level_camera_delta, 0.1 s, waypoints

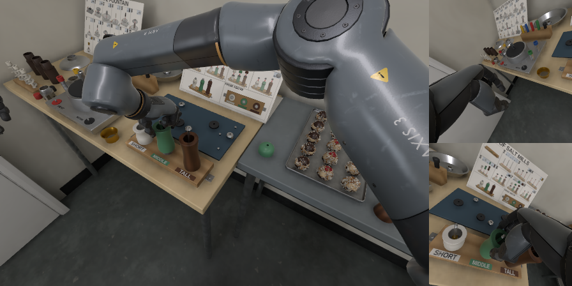R -149 402 414, -8 99 9, 68 -1 73, 42, tips 17 15 124, 26 74 125, 6 73 125, -14 43 56. L -452 287 312, -2 100 1, 47 2 -88, 10, tips 16 -28 123, 25 -65 125, 6 -43 74, -13 -40 67. Base. Head 0 49. Camera 1393, 0 75 66, 100 0 0

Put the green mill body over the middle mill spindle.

R500501500500500500485t500517497i499492499m500491498r500500500 L500500500500500500501t500500500i500500500m500500500r500500500 B501500500
